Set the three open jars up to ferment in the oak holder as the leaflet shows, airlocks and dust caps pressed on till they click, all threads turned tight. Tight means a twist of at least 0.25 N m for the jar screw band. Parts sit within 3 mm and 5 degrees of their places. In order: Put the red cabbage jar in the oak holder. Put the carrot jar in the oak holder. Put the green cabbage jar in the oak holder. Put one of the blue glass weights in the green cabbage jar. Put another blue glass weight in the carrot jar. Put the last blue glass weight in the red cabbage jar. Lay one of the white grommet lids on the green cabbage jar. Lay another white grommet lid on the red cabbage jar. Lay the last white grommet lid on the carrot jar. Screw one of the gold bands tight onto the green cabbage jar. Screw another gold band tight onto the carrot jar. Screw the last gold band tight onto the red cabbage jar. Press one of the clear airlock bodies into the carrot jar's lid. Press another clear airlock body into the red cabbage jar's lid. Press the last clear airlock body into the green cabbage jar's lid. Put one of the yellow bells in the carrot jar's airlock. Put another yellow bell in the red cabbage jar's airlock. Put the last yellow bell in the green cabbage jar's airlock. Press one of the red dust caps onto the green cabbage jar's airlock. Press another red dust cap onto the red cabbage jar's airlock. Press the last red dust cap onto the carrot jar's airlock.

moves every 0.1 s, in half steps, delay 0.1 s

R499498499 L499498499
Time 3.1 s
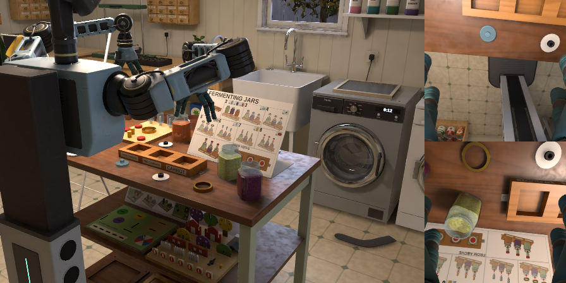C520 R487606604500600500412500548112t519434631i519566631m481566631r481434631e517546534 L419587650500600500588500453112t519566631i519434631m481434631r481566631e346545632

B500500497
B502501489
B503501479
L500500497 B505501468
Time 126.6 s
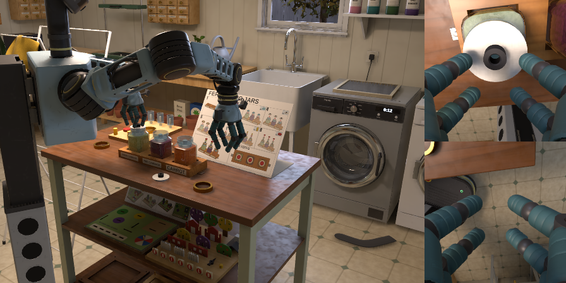C520 R514615551500600500576500436022t519481631i519519631m481519631r481481631e479538486 L420633667500600502576501435041t519529632i519471631m481477631r481523631e345569679

L525456534m500496500r500503500
L542482557
L557516575
L567542588499500499500e568502518
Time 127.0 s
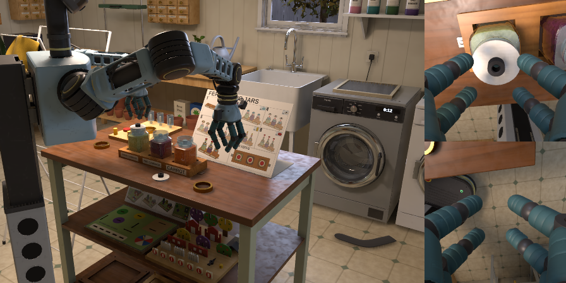C520 R513615551500600500576500436022t519481631i519519631m481519631r481481631e479538486 L425626674500600501576501435039t519527631i519473631m481473631r481526631e348568680

L570560591
L567568591
L564574588501500499500
L562578583
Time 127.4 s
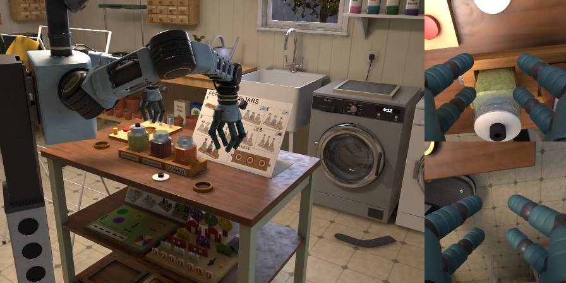C520 R514615551500600500576500436022t519481631i519519631m481519631r481481631e479538486 L438637690499600499576500435039t519527631i519473631m481473631r481526631e361569682

L555580573
L545576560
L528562540
L514544520
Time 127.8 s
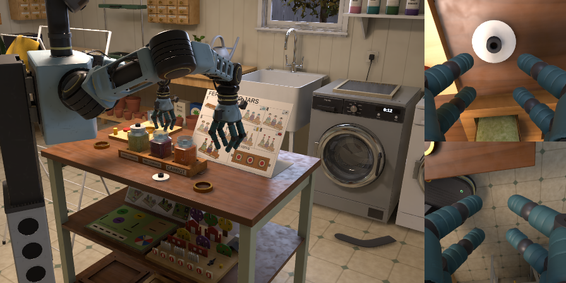C520 R514615552500600500576500436022t519481631i519519631m481519631r481481631e479538486 L447651703499600499576500435039t519527631i519473631m481473631r481526631e375574682

L503524506503500497500
L499510501
hold
hold
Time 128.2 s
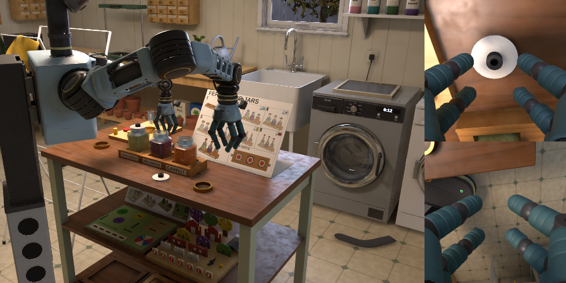C520 R513615551500600500576500436022t519481631i519519631m481519631r481481631e479538486 L449655705500600500576500435039t519527631i519473631m481473631r481526631e379577681

hold
L494504491
L489512486e496496501
L480526477
L478538472
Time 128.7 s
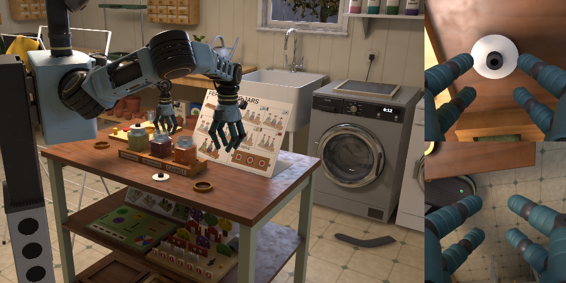C520 R514615551500600500576500436022t519481631i519519631m481519631r481481631e479538486 L448656704500600500576500435039t519527631i519473631m481473631r481526631e378577681

L480546477
L487548487t500495500i500506500m500506500r500495500
L494540494t500489500i500512500m500512500r500489500
L497528497t500489500i500512500r500489500
